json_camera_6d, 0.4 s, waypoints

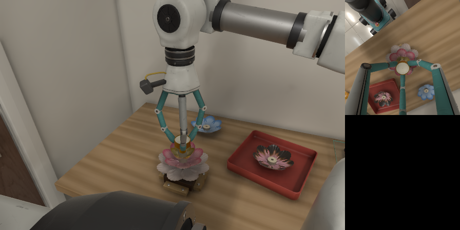R 24 64 589, 4 85 52, -4 -52 85, 34, tips 0 -23 198, 20 11 199, -20 13 199. Camera 487, -4 -85 -52
{"arm": {"position": [0.024, 0.064, 0.589], "rotation": [-0.998, 0.057, -0.012, -0.040, -0.522, 0.852], "gripper": 0.034, "thumb": [0.000, -0.023, 0.198], "index": [0.020, 0.011, 0.199], "middle": [-0.020, 0.013, 0.199]}}

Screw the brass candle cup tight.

{"arm": {"position": [0.023, 0.064, 0.590], "rotation": [-0.528, -0.426, 0.735, 0.848, -0.308, 0.431], "gripper": 0.019, "thumb": [0.000, -0.004, 0.192], "index": [-0.005, -0.003, 0.189], "middle": [0.005, -0.004, 0.189]}}
